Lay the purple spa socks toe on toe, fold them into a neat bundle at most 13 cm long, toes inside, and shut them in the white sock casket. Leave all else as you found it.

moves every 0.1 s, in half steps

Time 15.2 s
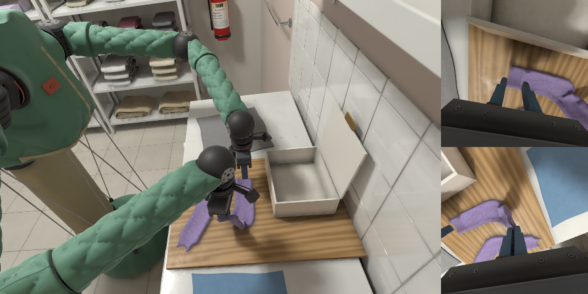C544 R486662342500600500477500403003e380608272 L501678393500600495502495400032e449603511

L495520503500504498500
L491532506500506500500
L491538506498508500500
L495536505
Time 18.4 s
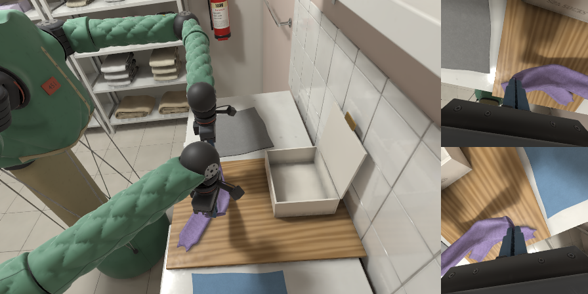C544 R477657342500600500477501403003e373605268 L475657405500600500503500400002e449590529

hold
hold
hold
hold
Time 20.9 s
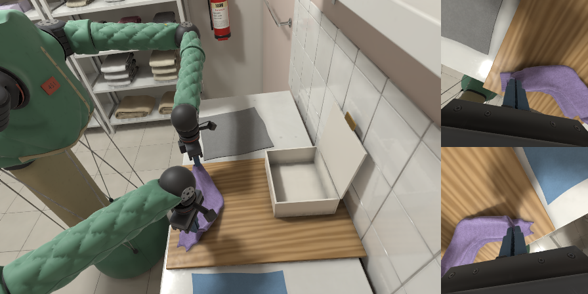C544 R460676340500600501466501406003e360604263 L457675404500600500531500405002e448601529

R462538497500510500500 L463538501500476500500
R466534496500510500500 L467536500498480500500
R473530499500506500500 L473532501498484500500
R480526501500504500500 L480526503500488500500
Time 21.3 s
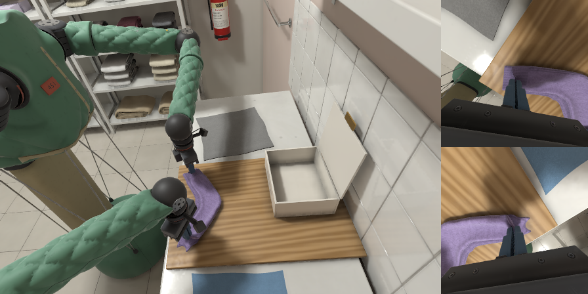C544 R453684339500600500460501408003e356604262 L451683404500600500545500411002e447608529

R485518500 L484518504500492500500
R489508497500502500510 L488510503500496500510
R492500494 L493502506
R494498493500500500523 L494496508500498498521
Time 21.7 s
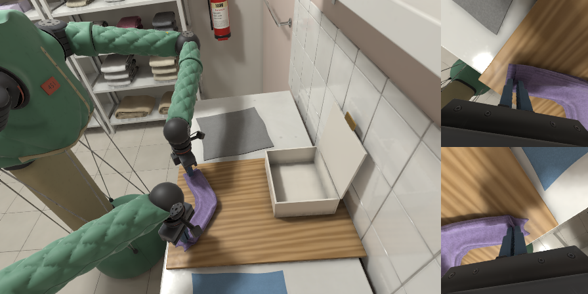C544 R451687338500600501459501409007e354603261 L449686405500600500548500413012e447610529

R494496491 L494494510
R494494491500500500512 L492494510500500500509
R493494489 L491496513
R491496488 L491496515
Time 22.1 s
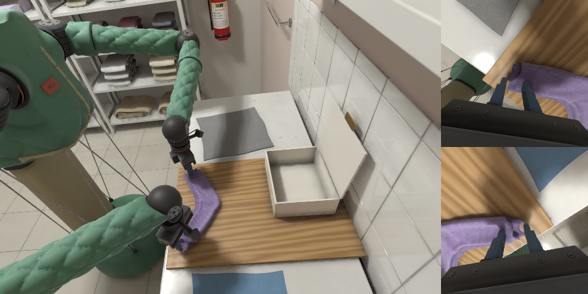C544 R450687336500600501459501409038e352602261 L447686407500600500549500413032e447609532

R490496484 L488496519
R489494480 L487494522
R489490480 L487492522
R490486484 L488488517
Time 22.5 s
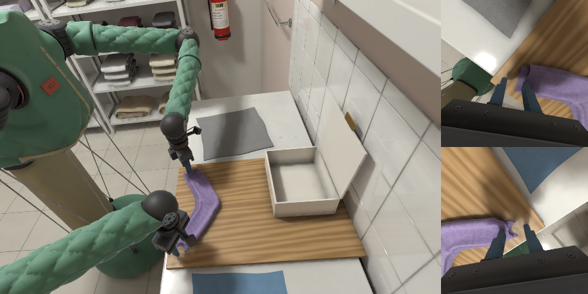C544 R448686332500600501459501409038e349599259 L445685411500600500549500413032e446609536

R496482493 L491478515
R501478506501500498507 L493466512
R510478522503500497500 L495458514
R516482531506500499500 L496456516
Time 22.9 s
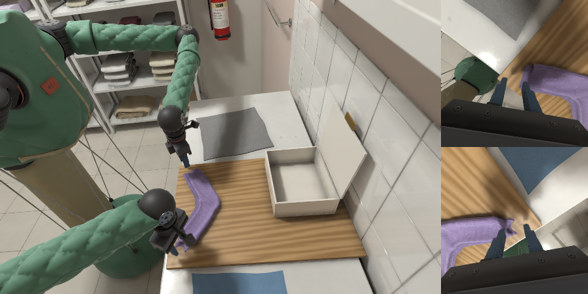C544 R448683332501600502459502409038e348598259 L444680413500600500549500413032e446605539

R516486529506500499500e527512508 L497460513
R509490520503500497500 L496472509
R503492512 L497484505
hold
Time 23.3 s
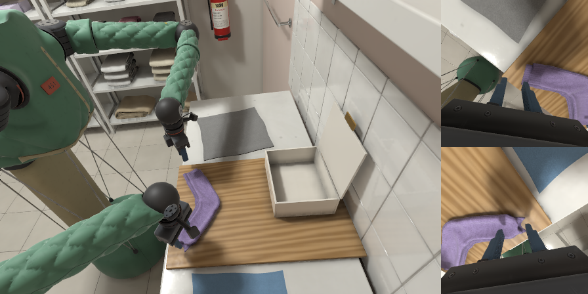C544 R451681337503600505459506409045e351598260 L444673415500600500549500413032e446602541

R499496502
hold
R499498502 L499498504500500500505
R497510503500502500500 L504492517
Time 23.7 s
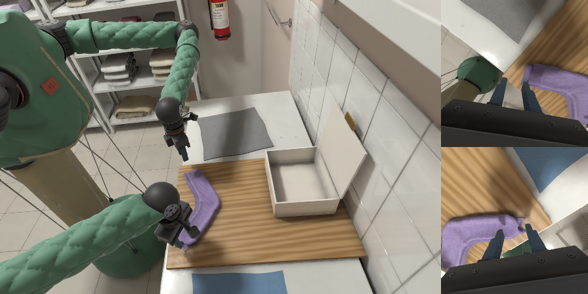C544 R451681337503600505459506409045e351599260 L444673416500600500549500413036e446602541

R493522504 L510484532500500500515
R493530504 L517476549
R492534502500502500500 L524470564500500500509
R495530503 L529466573
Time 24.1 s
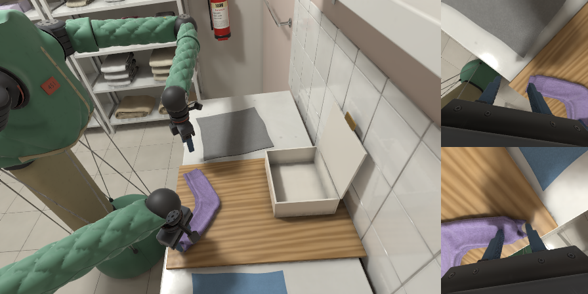C544 R450689337502600505457506410045e351601260 L449668427500600500549500413056e444599551

R499516502500500500489 L529468573500500500510
R501506506 L528468571
R502506510500500500475 L529466573500500500510
R503504512 L529468573
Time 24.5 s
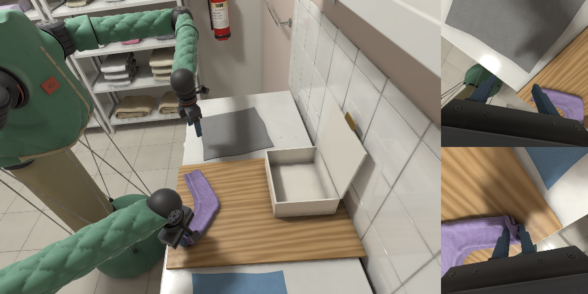C544 R451690339503600506457506410020e353602261 L456661443500600500549500413076e439594566

R502506510498500500490 L529468573500500500510
R503506514498500500490 L529468573e474478552
R503506514498500500495 L531466573500500500510e473478550
R501506512500500500495 L530466571e473480548
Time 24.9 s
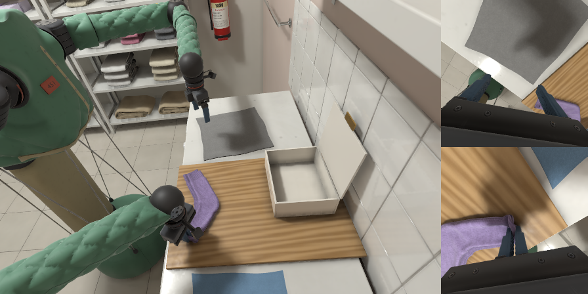C544 R452690341503600505457506410005e354603262 L463655458500600500549499413096e433589579

R501504510 L529468573500500500510
R501500512 L528466571
R504492516 L528468571502500500504
R509468529498498500490 L521474557
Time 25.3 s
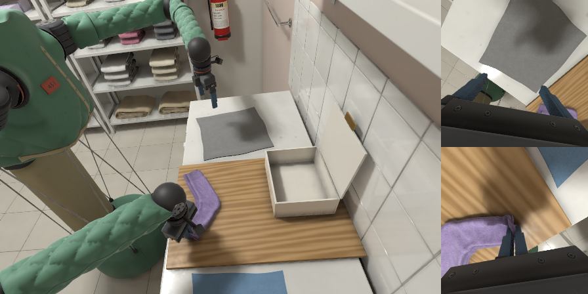C544 R453689343502600505457506410004e356604262 L470649473500600500549500413110e426585590

R517444543496494501500 L512482540
R521432552490490502500 L505488521
R524430556486486503500
R525434558481480507500
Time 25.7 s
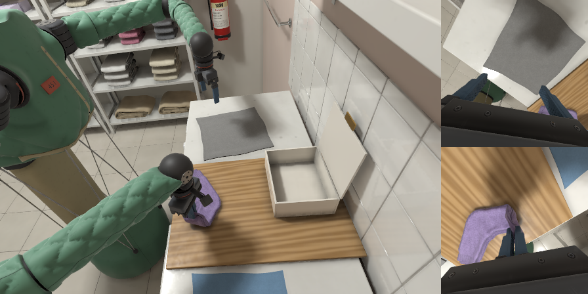C544 R459675354500600498465498406004e366608266 L472647477500600500549500413110e424584594

R526440562477474508500
R521454567471470507500 L497498503
R512466571466466504500e610526569
R499488570466464503500e599514566
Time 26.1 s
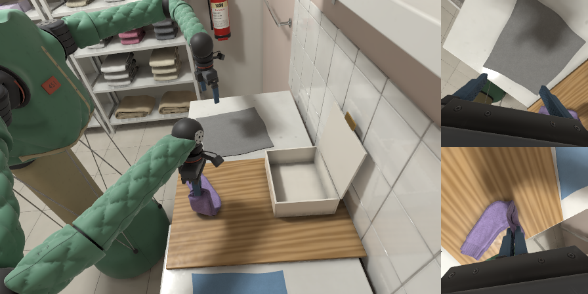C544 R463667368498597476488476404004e388614278 L472647477500600500549500413110e423584594

R489508571465464501500e597496566
R482528568467464500500e595476567
R481540565468468498500e593462567
R482548560474472496500e586466569
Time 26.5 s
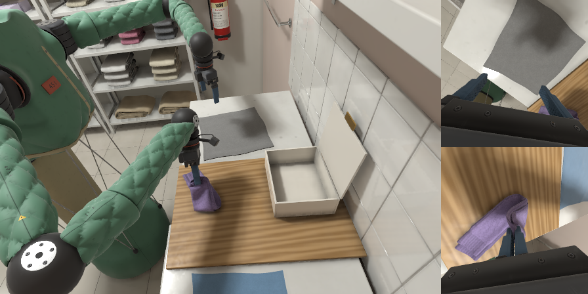C544 R460674383508588453512453413004e407609291 L472647477500600500549500413110e424584593

R483552554479476497500e577472569
R485546545485482498500e566476566
R488534536491488498500e551480553
R490522525496494499500e537484542
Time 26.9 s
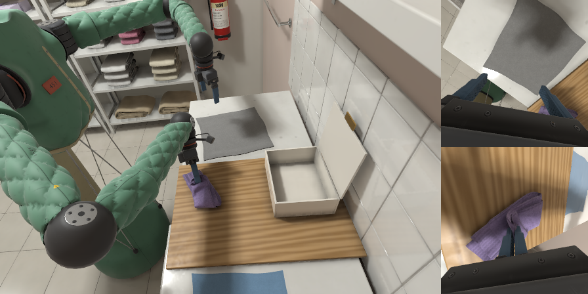C544 R458683391515583446521444420004e421603303 L472647477500600500549500413110e424584593

R491510515498498499513e524490529
R494502510e518490520
R496496507500500500518e517482518
R496492509e517480518
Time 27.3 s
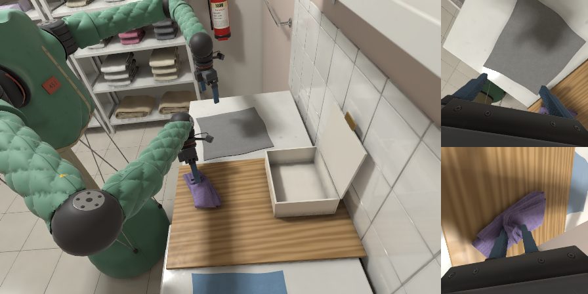C544 R457685393516582445521443421028e425599307 L472647477500600500549500413110e424584593

R495486512500500500503e517478518
R493472520e523466525
R488460528502498501500e526450530
R486460533512494505500e511462510
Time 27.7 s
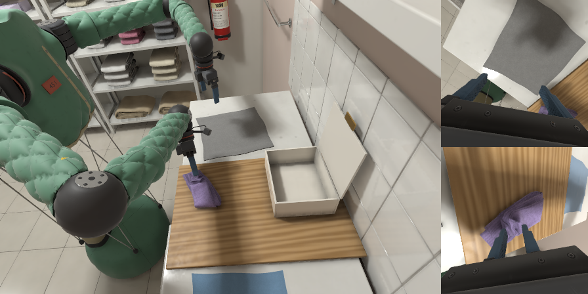C544 R456678399516583447523444420031e429590311 L472647477500600500549500413110e424584593

R483470531523490511506e486488479
R480482526537484517500e466500455
R479494524549480521500 Le505504495
R479500522551480520500
